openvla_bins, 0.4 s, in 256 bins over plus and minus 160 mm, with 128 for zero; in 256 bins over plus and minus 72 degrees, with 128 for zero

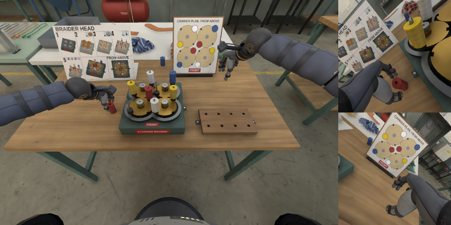R 259 -186 657, 0 62 78, -4 -78 62, 51, tips 15 14 125, 24 79 126, 6 79 125, -10 40 66, -22 39 59. L -292 -42 682, 0 62 78, 4 78 -62, 45, tips 15 -16 124, 23 -76 126, 7 -76 125, -10 -40 66, -21 -39 59. Base. Head 0 52. Camera 568, 0 -62 -78

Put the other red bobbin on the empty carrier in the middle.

128 128 128 128 128 128 135 128 128 128 128 128 128 128 128 128 128 128 128 128 128 128 128 133 136 128 128 128 81 128 124 128 128 134 128 128 133 128 128 128 128 128 128 128 128 128 128 128 128
